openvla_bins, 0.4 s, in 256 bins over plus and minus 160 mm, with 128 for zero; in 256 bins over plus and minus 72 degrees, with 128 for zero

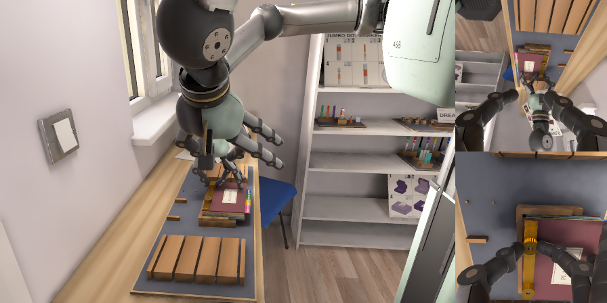R -42 86 788, 0 93 38, 100 -1 2, 12, tips 0 -17 145, 23 88 141, 0 13 146, -23 77 145. L -18 4 467, 6 54 84, -100 -3 9, 30, tips 0 25 145, 23 -103 129, 0 -23 146, -23 -102 129. Base. Camera 455, 0 -92 -38

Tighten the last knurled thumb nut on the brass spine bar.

128 128 128 128 132 130 0 128 128 128 128 128 128 128 128 128 128 128 128 128 128 128 128 128 128 61 128 128 128 128 128 128 128 128 128 128 128 128 128 128 128
